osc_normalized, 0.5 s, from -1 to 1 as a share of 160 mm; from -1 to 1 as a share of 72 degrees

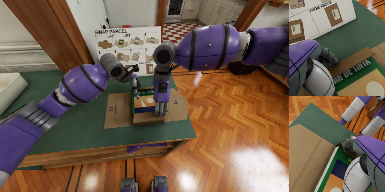R 451 -95 89, 40 3 -91, -92 1 -40, 96, tips 15 -35 107, 21 128 108, 4 129 109, -12 130 105. L 525 13 67, -26 -33 -91, -97 9 24, 90, tips 15 6 124, 21 -99 125, 4 -99 125, -12 -100 121. Base. Camera 171 -4 474, 61 -3 -79, -5 -100 0

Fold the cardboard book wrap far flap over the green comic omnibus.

[0.122, 0.068, -0.185, -0.055, 0.170, 0.086, -1.00, 0.000, 0.000, 0.000, 0.000, 0.000, 0.000, 0.000, 0.000, 0.000, 0.000, 0.000, 0.000, -0.023, 0.008, 0.002, -0.097, -0.022, 0.016, -0.83, 0.000, 0.000, 0.000, 0.000, 0.000, 0.000, 0.000, 0.000, 0.000, 0.000, 0.000, 0.000, 0.000, 0.000, 0.000]
